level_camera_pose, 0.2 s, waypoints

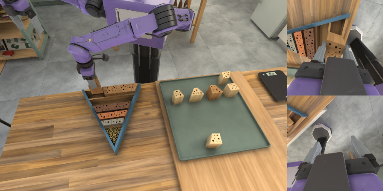R -522 435 673, 0 100 0, -96 0 30, 94. L -251 626 509, 0 100 0, -15 0 99, 52. Base. Camera 787, 0 83 56, 100 0 0
R369609418500600500404500530094 L437656377500600500485500599052 B500500500

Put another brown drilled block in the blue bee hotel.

L437657377500600500484500599042 B500500499
